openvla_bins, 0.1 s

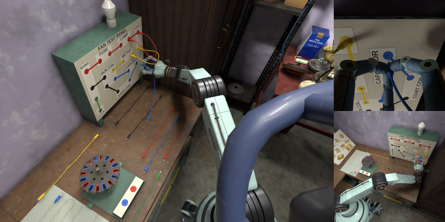R -138 -259 1054, -91 -29 30, -18 92 35, 6, tips 0 -10 130, 11 3 133, -11 4 133. Base. Camera 852, 5 -63 -77

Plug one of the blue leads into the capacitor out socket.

127 127 129 128 128 128 0 128 128 128 128 128 128 128 128 128 128 128 128
